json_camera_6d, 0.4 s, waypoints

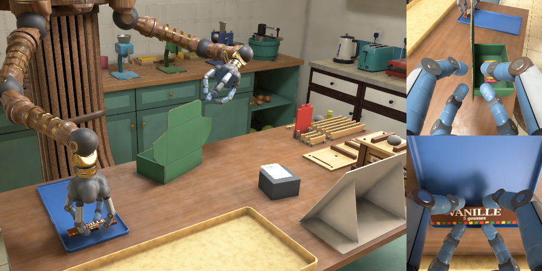R -352 279 1272, -2 92 39, 98 11 -19, 48, tips 0 -34 178, 33 -1 178, -2 34 178, -35 1 178. L 35 -166 1699, -54 72 -44, -76 -64 -11, 37, tips 0 28 179, 28 0 179, 0 -28 179, -27 0 179. Base. Camera 807, 2 -92 -39
{"right": {"position": [-0.352, 0.279, 1.272], "rotation": [0.217, -0.372, 0.902, 0.976, 0.106, -0.191], "gripper": 0.048, "thumb": [0.000, -0.034, 0.178], "index": [0.033, -0.001, 0.178], "middle": [-0.002, 0.034, 0.178], "ring": [-0.035, 0.001, 0.178]}, "left": {"position": [0.035, -0.166, 1.699], "rotation": [0.359, -0.282, -0.889, -0.764, -0.636, -0.107], "gripper": 0.037, "thumb": [0.000, 0.028, 0.179], "index": [0.028, 0.000, 0.179], "middle": [0.000, -0.028, 0.179], "ring": [-0.027, 0.000, 0.179]}, "base": [0.000, 0.000, 0.000]}

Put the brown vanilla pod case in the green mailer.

{"right": {"position": [-0.351, 0.236, 1.254], "rotation": [0.217, -0.375, 0.901, 0.976, 0.106, -0.190], "gripper": 0.033, "thumb": [0.000, -0.026, 0.174], "index": [0.023, 0.004, 0.173], "middle": [0.002, 0.023, 0.174], "ring": [-0.022, -0.006, 0.173]}, "left": {"position": [0.034, -0.167, 1.699], "rotation": [0.359, -0.282, -0.890, -0.765, -0.635, -0.107], "gripper": 0.038, "thumb": [0.000, 0.028, 0.179], "index": [0.028, 0.000, 0.178], "middle": [0.001, -0.029, 0.179], "ring": [-0.027, 0.000, 0.179]}, "base": [0.000, 0.000, 0.000]}
